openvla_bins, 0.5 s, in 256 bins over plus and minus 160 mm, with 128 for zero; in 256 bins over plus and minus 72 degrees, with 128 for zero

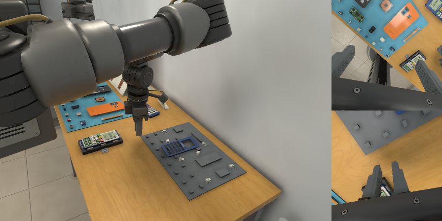R -97 69 794, -6 86 51, 25 51 -82, 19. L -323 -278 855, -5 86 51, 89 27 -36, 110. Base. Camera 1384, 5 -86 -51

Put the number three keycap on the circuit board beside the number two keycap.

196 140 151 127 143 137 37 128 128 128 128 128 128 255 128 128 128
